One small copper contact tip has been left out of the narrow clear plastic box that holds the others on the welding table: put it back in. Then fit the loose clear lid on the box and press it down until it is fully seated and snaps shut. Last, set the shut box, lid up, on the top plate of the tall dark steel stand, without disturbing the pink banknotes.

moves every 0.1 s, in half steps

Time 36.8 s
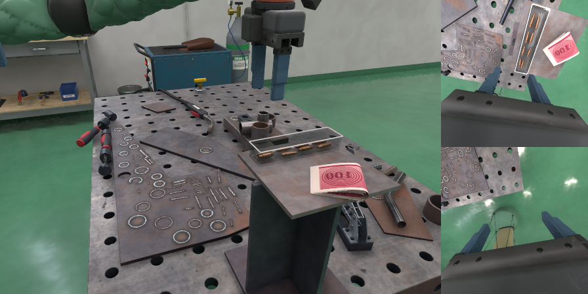C528 R442522321500600500533500406110e423522211 L518544377500600500535500406058e413515443

hold
hold
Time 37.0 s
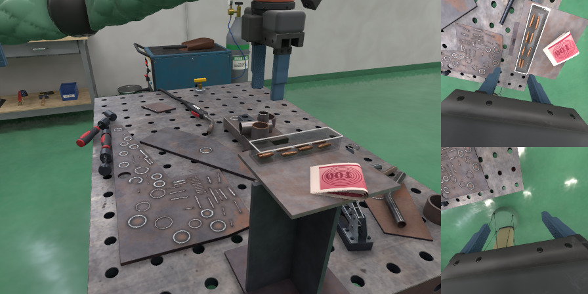C528 R442522321500600500533500406110e423522211 L518544377500600500535500406058e413515443

hold
hold
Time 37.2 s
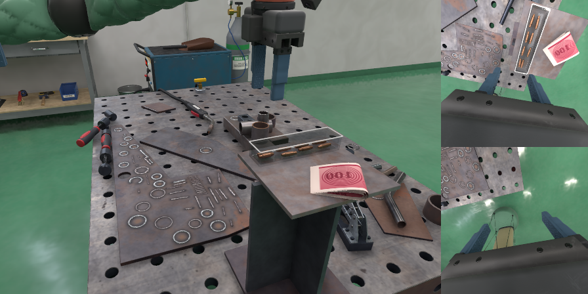C528 R442522321500600500533500406110e423522211 L518544377500600500535500406058e413515443

hold
hold
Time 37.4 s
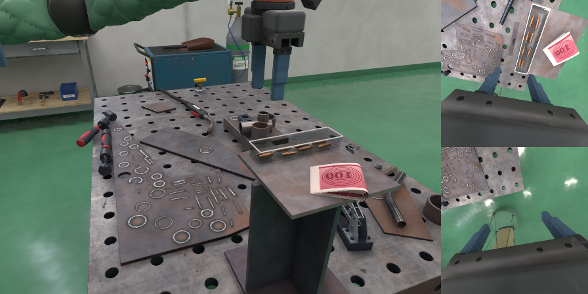C528 R442522321500600500533500406110e423522211 L518544377500600500535500406058e413515443

hold
hold
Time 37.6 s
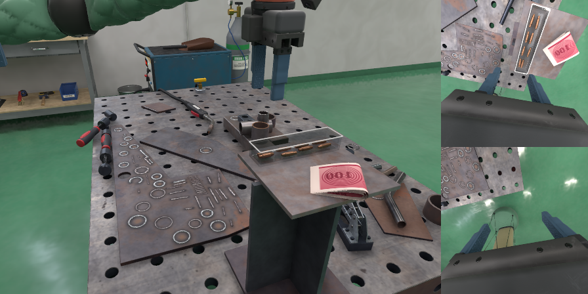C528 R442522321500600500533500406110e423522211 L518544377500600500535500406058e413515443

done
